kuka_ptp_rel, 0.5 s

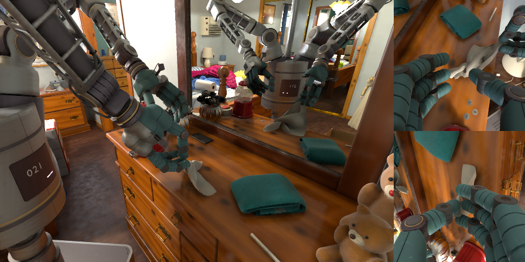R joints 12 48 26 130 29 -28 107, 641 74 175, 48 40 -78, -61 -49 -62, 0, tips 0 -11 232, 37 5 233, 0 16 237, -37 2 232. L joints 89 40 64 139 26 -10 -16, 589 295 241, 65 -37 -67, -49 -87 0, 38, tips 0 35 232, 37 -32 234, 0 -32 234, -37 -32 234. Torso joints 227. Camera 748 -547 562, -7 90 -42, 100 7 -1

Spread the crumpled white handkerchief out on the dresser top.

R: PTP_REL {A1 -12.82, A2 -6.55, A3 -6.38, A4 -6.26, A5 37.53, A6 7.38, A7 -24.03}
L: PTP_REL {A1 -0.02, A2 -0.08, A3 0.05, A4 0.01, A5 0.05, A6 0.02, A7 0.04}
L: GRIP(38.8)
